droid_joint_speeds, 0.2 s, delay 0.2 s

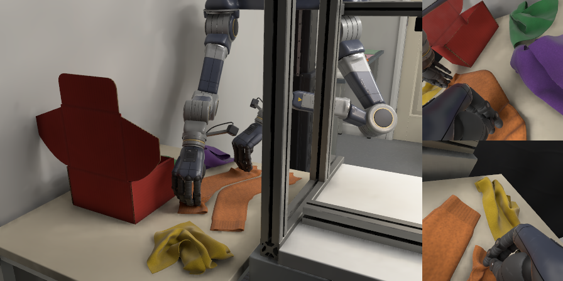R joints -11 40 -19 60 7 -60 8, 623 9 25, 1 0 -100, 94 34 1, 0, tips 14 55 118, 22 52 124, 4 53 124, -12 49 122, -28 51 109. L joints 60 30 -113 115 10 -68 30, 366 21 27, 2 -1 -100, -84 54 -2, 0, tips 14 -59 117, 22 -49 125, 4 -48 126, -12 -47 122, -28 -49 109. Torso joints 592. Base. Camera 1452 559 549, -81 -49 -34, -51 86 -3

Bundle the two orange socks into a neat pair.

[0.00, 0.01, 0.00, 0.03, 0.00, -0.04, 0.00, 1.00, 0.000, 0.000, 0.000, 0.000, 0.000, 0.000, 0.000, 0.000, 0.000, 0.000, 0.000, 0.000, 0.000, 0.000, 0.000, -0.02, 0.00, 0.03, 0.02, 0.01, -0.03, -0.01, 1.00, -0.016, 0.075, 0.054, 0.010, -0.048, 0.018, -0.006, -0.038, 0.011, 0.000, -0.018, 0.000, 0.000, -0.020, 0.000, 0.000, 0.000, 0.000, 0.00]
